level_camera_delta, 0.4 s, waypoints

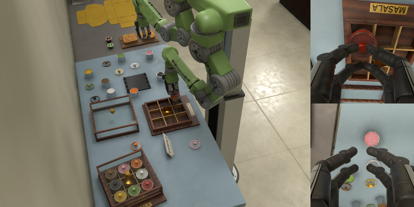R -158 1250 1896, 0 100 0, 56 0 -83, 15, tips 19 -16 147, 18 16 147, -18 15 147, -18 -15 147. L 5 1290 1403, 0 100 -1, 29 -1 -96, 9, tips 18 13 146, 18 -13 146, -18 -3 143, -18 6 143. Base. Camera 1408, -5 70 71, 100 7 0

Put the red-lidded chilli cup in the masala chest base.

R500500500500500500499t500500500i500500500m500500500r500500500 L502504501501500499491t500476487i500537477m500527482r500472482 B500500500
